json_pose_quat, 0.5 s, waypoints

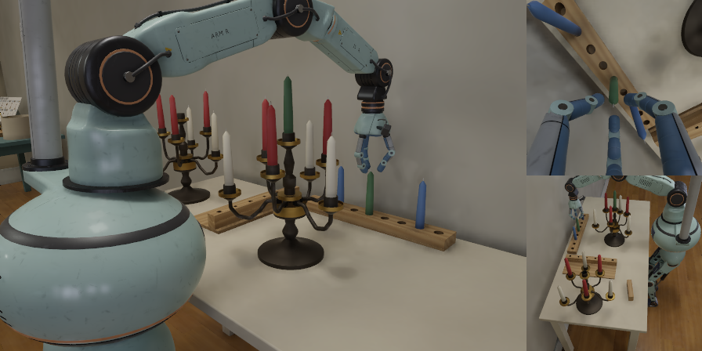R 668 -39 891, 0 -1 -100, -43 91 0, 33, tips 0 -25 147, 21 12 147, -21 12 147. Base. Camera -279 -643 1172, 65 72 -26, 74 -68 -3
{"arm": {"position": [0.668, -0.039, 0.891], "rotation": [0.001, 0.218, -0.976, 0.002], "gripper": 0.033, "thumb": [0.000, -0.025, 0.147], "index": [0.021, 0.012, 0.147], "middle": [-0.021, 0.012, 0.147]}, "base": [0.000, 0.000, 0.000]}

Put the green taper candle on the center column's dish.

{"arm": {"position": [0.669, -0.039, 0.825], "gripper": 0.034, "index": [0.022, 0.013, 0.147], "middle": [-0.022, 0.013, 0.147]}}
